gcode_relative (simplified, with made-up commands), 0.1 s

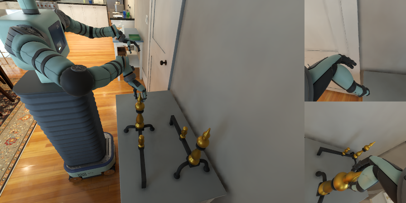R 455 -285 1077, 0 -1 -100, 71 -71 1, 25, tips 7 20 104, 19 57 106, 3 57 105. L 500 201 1158, 32 -56 -76, -87 -50 0, 69, tips 13 1 104, 18 -81 106, 3 -80 106. Base. Camera 350 -865 1552, 22 73 -64, 97 -24 6

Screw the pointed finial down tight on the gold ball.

T1 G91 G1 X-0.6 Y-0.5 Z-0.5 A1.9 B-1.9 C1.8 S27.8
T1 M100 (thumb) 0.3 -2.3 0.2
T1 M100 (index) 0.3 2.3 0.3
T1 M100 (middle) -0.1 2.1 0.5
T2 G91 G1 X0.2 Y0.5 Z-0.2 A0.0 B0.0 C0.0 S69.6
